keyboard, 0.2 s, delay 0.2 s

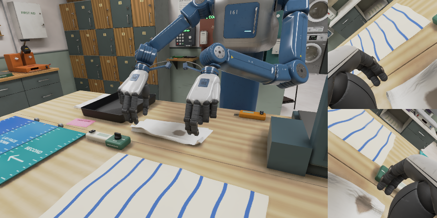R -121 341 802, -1 100 0, -44 -1 -90, 71, tips 21 20 176, 34 112 178, 9 113 178, -14 57 94, -31 56 85. L 114 342 689, 0 100 0, 44 0 90, 70, tips 21 -21 176, 33 -112 178, 9 -112 178, -14 -57 94, -30 -56 85. Camera 417, -1 37 93, 100 4 0

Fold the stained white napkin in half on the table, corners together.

R> d18 r9 w35 x1 L> d18 r8 w34
